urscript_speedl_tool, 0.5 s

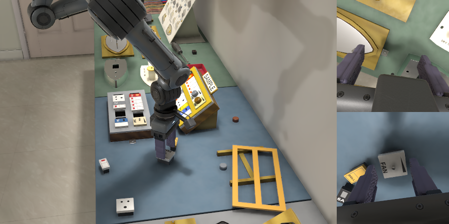R -7 742 950, 0 100 0, -46 0 -89, 56. L -174 638 1701, 6 99 16, 35 12 -93, 94. Base. Camera 789, 0 54 84, 100 0 0

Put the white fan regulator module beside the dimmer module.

speedl(in_tool([0.000, 0.000, 0.026, 0.00, 0.00, 0.00]), a=5) # right
rq_move(104) # right
speedl(in_tool([0.000, 0.000, 0.000, 0.00, 0.00, 0.00]), a=5) # left
rq_move(1) # left
set_base([0.000, 0.000, 0.000])
